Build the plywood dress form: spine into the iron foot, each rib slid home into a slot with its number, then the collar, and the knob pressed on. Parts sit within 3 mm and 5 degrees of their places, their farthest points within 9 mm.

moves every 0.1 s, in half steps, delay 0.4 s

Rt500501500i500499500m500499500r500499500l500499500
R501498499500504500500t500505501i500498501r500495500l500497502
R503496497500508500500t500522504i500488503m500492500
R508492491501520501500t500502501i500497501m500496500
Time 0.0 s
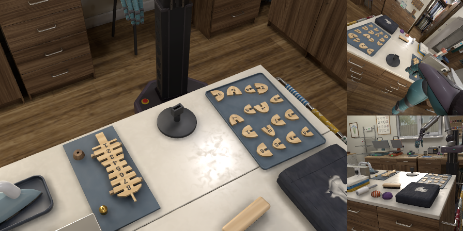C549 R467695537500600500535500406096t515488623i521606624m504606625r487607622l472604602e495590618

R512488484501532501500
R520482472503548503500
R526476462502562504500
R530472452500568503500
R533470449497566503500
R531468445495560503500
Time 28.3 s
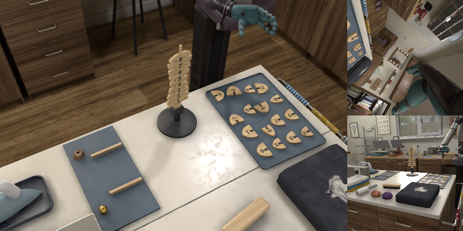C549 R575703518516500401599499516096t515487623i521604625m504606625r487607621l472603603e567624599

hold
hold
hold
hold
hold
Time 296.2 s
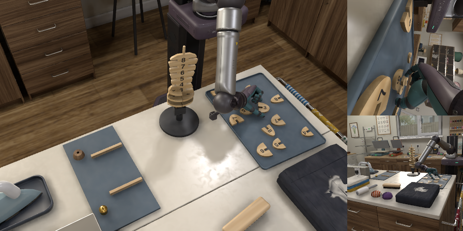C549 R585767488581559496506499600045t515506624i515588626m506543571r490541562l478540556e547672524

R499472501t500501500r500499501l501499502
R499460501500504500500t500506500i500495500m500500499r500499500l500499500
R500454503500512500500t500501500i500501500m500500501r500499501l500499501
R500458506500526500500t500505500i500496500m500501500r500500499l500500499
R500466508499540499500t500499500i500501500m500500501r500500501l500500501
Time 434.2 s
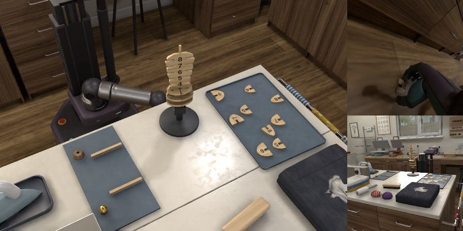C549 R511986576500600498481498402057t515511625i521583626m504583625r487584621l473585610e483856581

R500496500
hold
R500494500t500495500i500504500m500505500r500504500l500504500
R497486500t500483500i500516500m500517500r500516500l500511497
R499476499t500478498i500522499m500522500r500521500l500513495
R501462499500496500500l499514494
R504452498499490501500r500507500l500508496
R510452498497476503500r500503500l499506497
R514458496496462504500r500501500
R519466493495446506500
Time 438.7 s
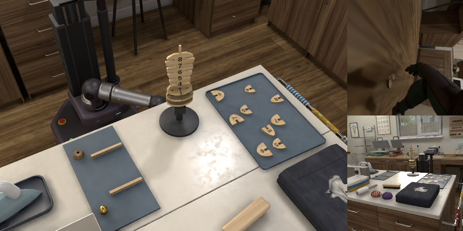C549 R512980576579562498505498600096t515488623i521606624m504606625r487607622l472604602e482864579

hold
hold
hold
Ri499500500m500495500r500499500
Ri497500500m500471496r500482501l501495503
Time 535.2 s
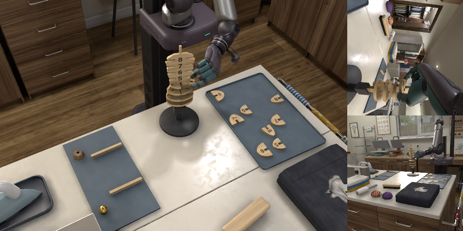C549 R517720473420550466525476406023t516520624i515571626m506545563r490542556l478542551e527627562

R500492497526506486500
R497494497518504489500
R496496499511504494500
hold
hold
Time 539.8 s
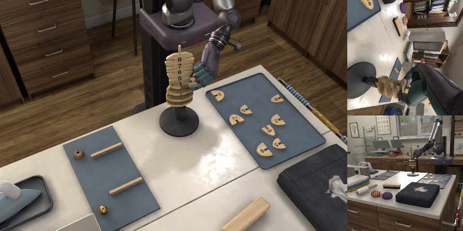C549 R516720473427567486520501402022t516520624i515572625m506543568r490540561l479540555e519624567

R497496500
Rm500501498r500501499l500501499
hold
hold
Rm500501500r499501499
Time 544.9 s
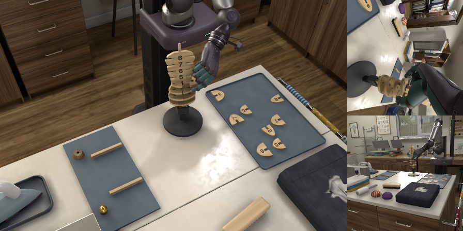C549 R517720473429569486519500402038t516510624i515582626m506544572r490541563l479539559e518624568

R535496509499500504500
R536496508499500504500
R535496509499498504500l500500497
R524498506l501499497
hold
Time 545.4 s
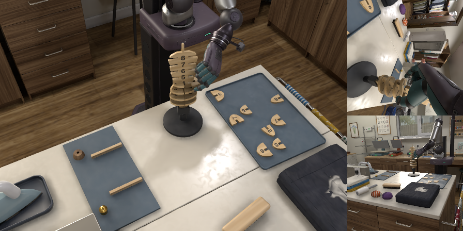C549 R518720474428568486519500402037t516510624i515582626m506544574r490541566l479539564e519624567

Rl501500498
hold
hold
R497500500500500503500t500501500i500499500
R494502500499502507500t500506500i500495500m500500499r500500499
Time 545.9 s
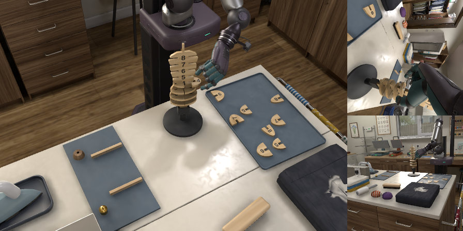C549 R524719475426565485520500402037t516510624i515582626m506544574r490541566l479539561e521625566

R493504499497502516500t500501500i500499500m500499500
R489506498494502522500t499500500m500500501
R487508499493502526500m500500501
R486506498494502527500
R480506498496502523500
R479504497497502516500
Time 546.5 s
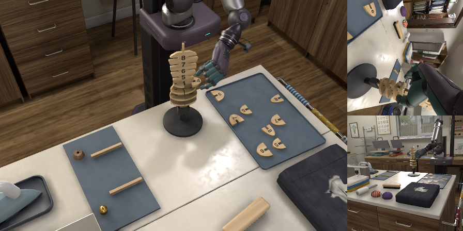C549 R524720475424563485519500402033t516514624i515579626m506543574r490541566l479539559e522625565

R476502497
R477500498499502504500
R482500500
hold
hold
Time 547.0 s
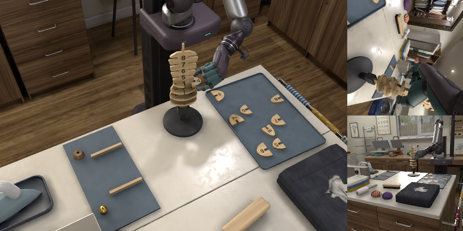C549 R521720474415550484518500402035t515512624i515581626m506543575r490541566l479539559e528627561

hold
hold
hold
Rt500505500i500495500
hold
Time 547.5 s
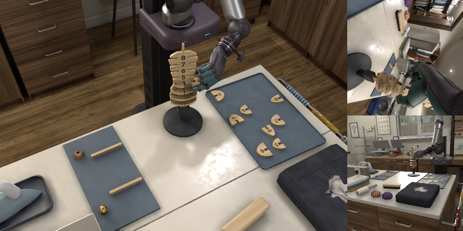C549 R518721474414548485517500401035t515512624i515581626m506543575r490541566l479539559e528627560

Rt500505500i500495500
Rt500504500i500495500
Rt500504500i500495500
Rt500504500i500498500
Rt500503499i500496499m500500499
Rt501509498i501489498m500500497r500500498l500500498
Rt501515497i502484496r500500497
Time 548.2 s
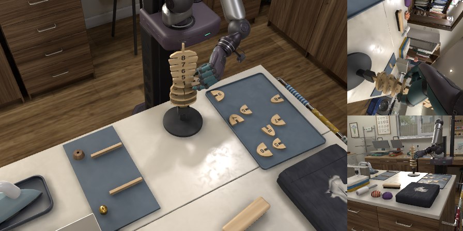C549 R518721474414548485517500401026t515518625i515574626m506543575r490541566l479539559e528627560

Rt501515497m500500497r500500497l501500497
Rt501516497i502484496m500500497r500500497
R499496501498500496500m500500497r500500497l501501498
R499494501498500493500m500500497r500500497l500500498
R499492501497500489500m500500497r500500497l500500498
R499490501498500487500
R499490501498500487500m500500497r500501497l500501498
R499490501498500490500
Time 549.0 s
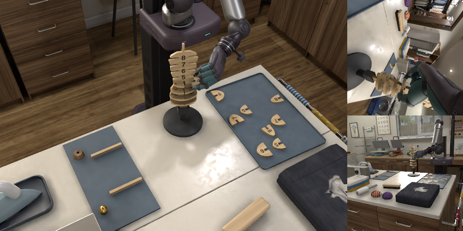C549 R518721474414548485517500401024t515519624i516572625m506544569r490540561l479539556e528627561

hold
Rm500501498r499501499l500501499
hold
hold
R499498501
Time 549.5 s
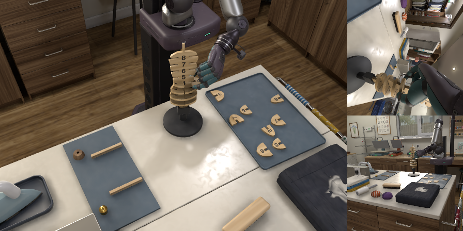C549 R518720474417554484517497401024t517519624i516572625m506544565r491541558l479540553e525626563

Rt499512498i501488498r500501499
Rt499504499i500496499r500501500
Rt500499500i500501500r500499500
Rt500497500i500503500r500499500
Rt500495500i500505500
Rt499494500i499507500m500499505r500500503l500500503
Rt499496500m500500506r500499504l500499503
Rt499499500m500500506r500499507l500498506
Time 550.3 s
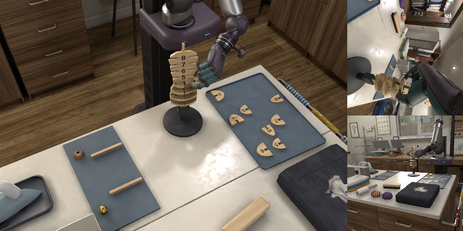C549 R518719474418555484517496401026t517518624i516573625m506545563r490542556l478541551e525626563

Rt499500500m500500506
Rm500499505r500500504l500500503
Rr500500502l501500502
Rr500500502
hold
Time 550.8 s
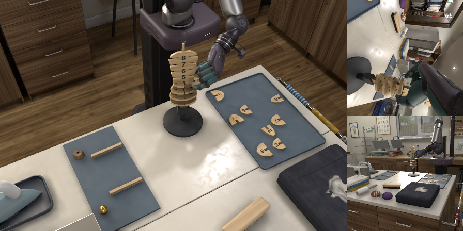C549 R518719474418555484517496401035t516512624i515581625m506544570r490540562l478539556e525626563

hold
R499504501498500509500
R499508501495500517500
R500510503495498517500
hold
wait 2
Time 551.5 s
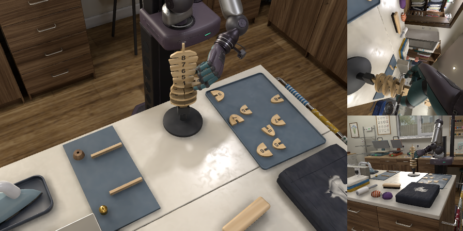C549 R518720474418555484517496401035t515512624i515581625m506543574r490540566l479539559e525626563

hold
Rt500505500i500495500
hold
Rt500505500i500495500
Rt500504500i500495500
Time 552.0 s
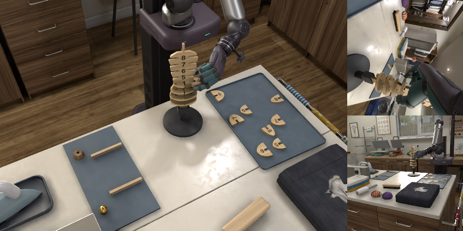C549 R519721474414548482518496402035t515512624i515581625m506543574r490540566l479539559e528627561

Rt500504500i500495500
Rt499500500i500496500
Rt500503499
Rt500510498i501491498m500500498r500500498l500500498
Rt501516497i502486497m500500497r500500497
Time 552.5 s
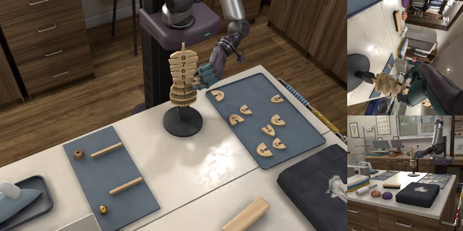C549 R519721474414548482518496402026t515518624i515574625m506543574r490540566l479539559e528627561

Ri502485497m500500497r500500497l501500497
R497498500t501516497i501485496m500500497r500500497
R499496499m500500497r500500497l501501498
R498496496501502501500m500500497r500500497l500500498
R498494496514502502500i502485497m500500497r500500497l500500498
R500494494524502503500
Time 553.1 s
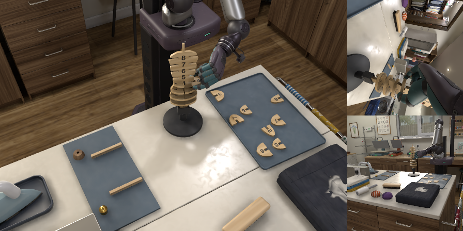C549 R519721474414548482518496402023t515520624i516572625m506543571r490540563l479539557e528627561

R500494497528500501500m500500497r500501497l500501498
hold
R499494501498500496500
R497496503477500493500t499516497m500501498r500501499l500501499
R497496506461500489500
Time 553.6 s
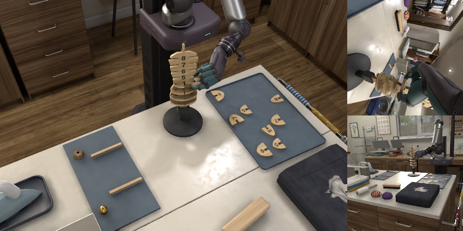C549 R519720473413548485517501401023t516519624i515571625m506543566r490540559l479540554e528627560

R497496506454498488500
R497496506460498491500t498516497m500501500r499501499l500501499
hold
R499496501499500499500
R499496499523500502500
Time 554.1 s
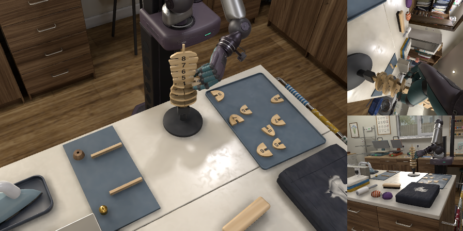C549 R519720473414549486517502402023t517519624i515572625m506544563r490541557l478541552e527627561

R498494496537500504500
R498494496543500503500
R500496497536500502500
hold
R499496501500500497500
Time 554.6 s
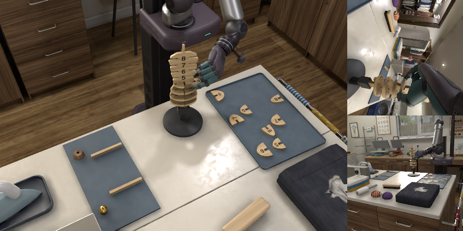C549 R519720473416550478518486403024t517519624i515571625m506545563r490542556l478542551e528627561

R499496504483500495500
R499496504480500495500
R497498503484500497500
hold
hold
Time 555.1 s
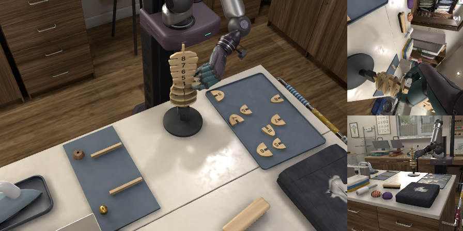C549 R519720473416552488517506402024t517519624i516571625m506545563r490542556l478542551e525627561

hold
hold
hold
Rt499508499i501492499
Rt501500500i500499500
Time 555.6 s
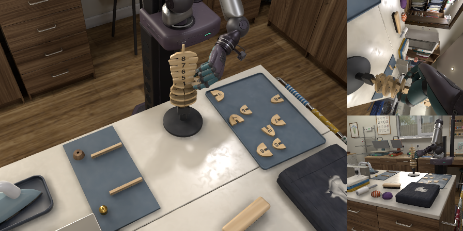C549 R519720473417553483517496402024t516519624i515571625m506545563r490542556l478542551e526626562

Rt500498500i500502500
Rt500496500i500504500
Rt499493500i500508500m500499503r500499502l500499501
R499500501t499495500m500499507r500498506l501497503
Rt499498500m500498507r500500505l501498506
Rt499500500m500500506r500500503l501498505
Rm500500504r500500502l500500502
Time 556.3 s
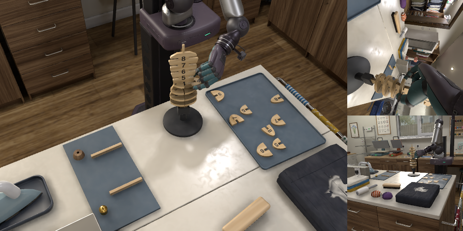C549 R519720473417553483517496402029t517516624i516575626m506545563r490542556l478542551e526626562

Rm500500503r500500502l500500502
Rr500500502
Rr500500502
Rr500500502l501500502
hold
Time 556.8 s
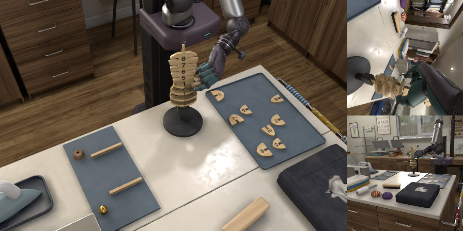C549 R519720473417553483517496402035t515512625i516581626m506543573r490541562l478539557e526626562

hold
R500502503496502504500r500499501
R504504504493502510500
R504506504
hold
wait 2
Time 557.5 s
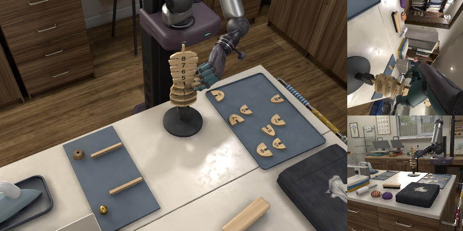C549 R519720473416552483517496402035t515512625i516581626m506543574r490541565l479539560e526627562

hold
Rt500505500i500495500
hold
Rt500505500i500495500
Rt500504500i500495500
Rt500504500i500495500
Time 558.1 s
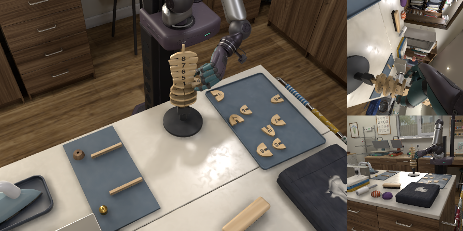C549 R520720473414548483517494402035t515512625i516581626m506543574r490540566l479539560e529628560

Rt500504500i500495500
Rt500501500i500498500
Rt500507499i500493499m500500499r500500499l500500499
Rt500513497i501487497m500500497r500500497l500500497
Rt501516497i502484496
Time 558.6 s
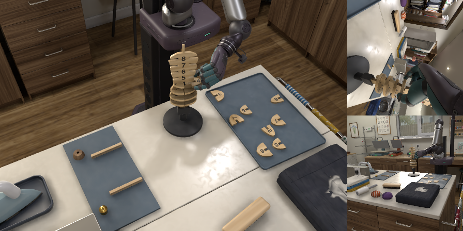C549 R520721473414548483517494402024t515519625i515573626m506543574r490540566l479539560e529628560

R497498500m500500497r500500497l501500497
R500496497507500498500t501516497i502483496m500500497r500500497
R500494494515500498500m500500497l501501498
R501492493528500498500m500500497r500500497l500501498
R501494493534500498500
R501494496528500498500t499517496m500500497r500501497l500500498
R499494499515500495500
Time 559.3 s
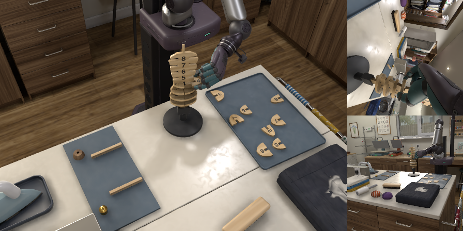C549 R520720473414548483517495402022t516520624i516571625m507543569r490540562l479539556e529628560

R499494501494500492500m500501497r500501498l500501498
R497494506472500489500
R497494506460500488500
R497496506455500487500m500501499r500501499l500501499
R497496506464500489500
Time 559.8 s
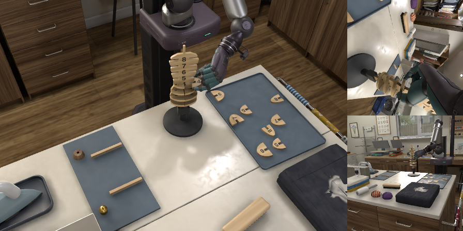C549 R520720472415551491516511402022t517520625i516571625m507543565r490541558l479540553e526627560

hold
R499496501500500497500
R499496499520500499500
R500496497531498501500
R500496497531498501500
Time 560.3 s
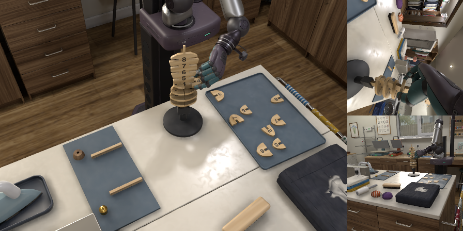C549 R520720473419555481516489402023t517520624i516571625m507545563r490542556l478542551e526626562

R500496500523498502500
R500496500
R499498501500500500500
R499498501493500499500t499513497i501488497r500501500
Rt499504499i500496499
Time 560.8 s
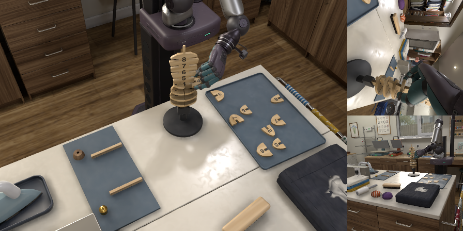C549 R520720472419557485517498401023t516520624i516571625m507545563r490542556l478542551e525626563

Rt500499500i500501500r500499500
Rt500497500i500503500r500499500
Rt500495500i500505500
Rt499492500i500509500m500499505r500499504l500498504
Rt499495500i500507500m500498507l500499503
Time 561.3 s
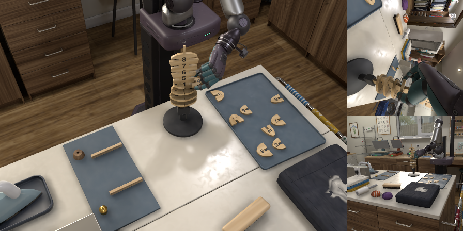C549 R520720472419557487517501401023t516520624i516571625m507545563r490542556l478542551e524626563

Rt499498500m500498507r500499507l501498505
Rm500500506l500500503
Rm500500505r500500504l500500503
Rt500501500l500500502
Rr500500502l501499503
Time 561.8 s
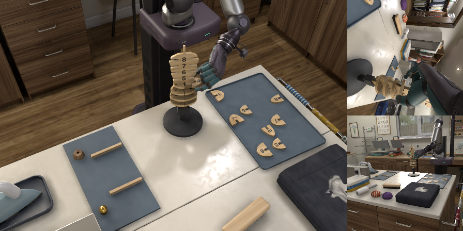C549 R520719472419557486517499401035t516512624i516580625m507544567r491541559l478541554e524626563

hold
hold
R507498504t500488500i500512500
R520496505t500476499i500523499
R541494508t500478498i500521498
R557490511e523504502
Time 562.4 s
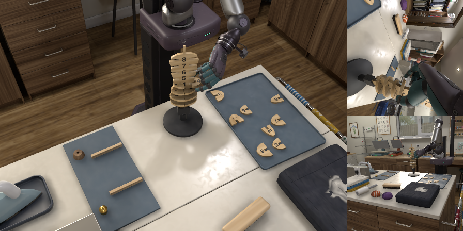C549 R520720472419557486517500401035t515512624i516581625m506543574r491540565l479539559e524626563

R557490514499492501500t500496499
R545488513499480504500
R522486514496464507500
R502484513496450510500
R484480512492438512500
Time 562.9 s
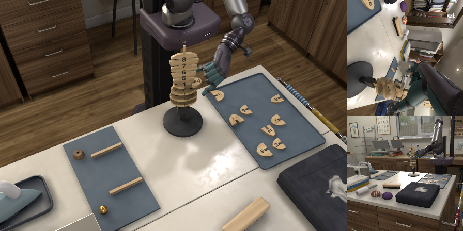C549 R525719473419557486517499401069t515489623i515604624m506543574r491540566l479539560e526626562

R472478513491430513500
R467478513488428511500
R464480513489430509500
R465482515489436506500
R467486513489442506500
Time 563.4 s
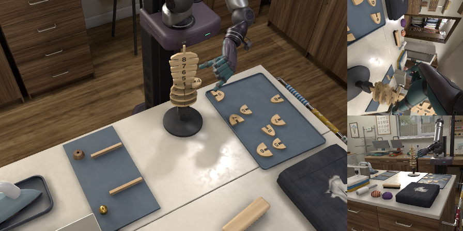C549 R530716474422553466539499408071t515488623i515604624m506543574r491540566l479539560e522624569

R470488513489448506500
R471490511489452506500
R472492513489454506500
R471494514488454505500
R471496514488454505500
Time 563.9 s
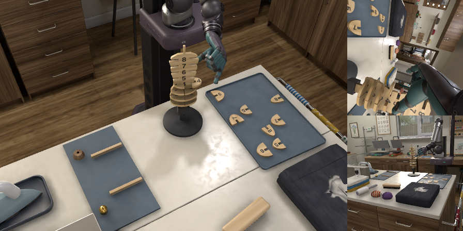C549 R525711475442544432575495434071t515488623i515604624m506543574r491540566l479539560e508622582

R468498517483448504500
R464504522481442507500
R459516531475436507500
R457530542468434512500
R459544546465440512500
